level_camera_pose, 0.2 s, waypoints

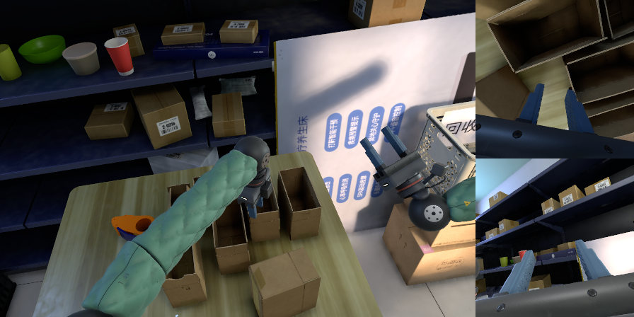R 290 559 628, -45 -50 74, 85 0 52, 62. L -16 759 587, 0 100 0, 45 0 90, 33. Camera 979, -6 69 72, 100 9 0
R573640407455450574585500552062 L496690397500600500545500590033

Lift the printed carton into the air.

L507690399501600500528500596033
